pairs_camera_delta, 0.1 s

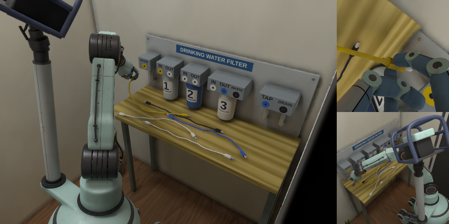R -197 -186 1422, 28 42 87, 42 -86 28, 19, tips 0 29 101, 12 3 143, -11 2 143. Base. Camera 821, -1 -81 -58

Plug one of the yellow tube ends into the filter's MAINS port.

position x=+8 y=-25 z=-1 rotation rx=+0.3 ry=+2.8 rz=+1.6 grip=-15 thumb thumb_x=+0 thumb_y=+0 thumb_z=+0 index index_x=-13 index_y=-2 index_z=-7 middle middle_x=+14 middle_y=-2 middle_z=-7
